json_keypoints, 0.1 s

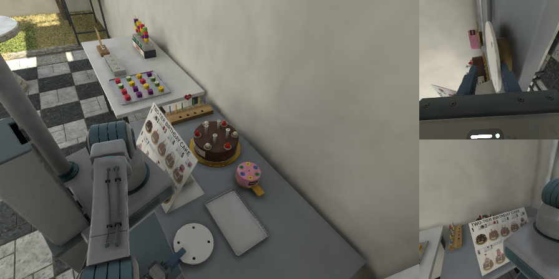R 65 -271 49, 98 4 -19, -19 1 -98, 39. Base. Camera -86 -489 882, 54 46 -70, 69 -72 6
{"arm": {"points": [-52.6, -275.6, 71.3, 70.8, -271.1, 77.7, 59.6, -270.7, 19.7]}, "base": [0.0, 0.0, 0.000]}

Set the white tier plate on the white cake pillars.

{"arm": {"points": [-52.5, -275.0, 71.2, 70.6, -270.5, 76.2, 60.1, -270.2, 21.2]}}
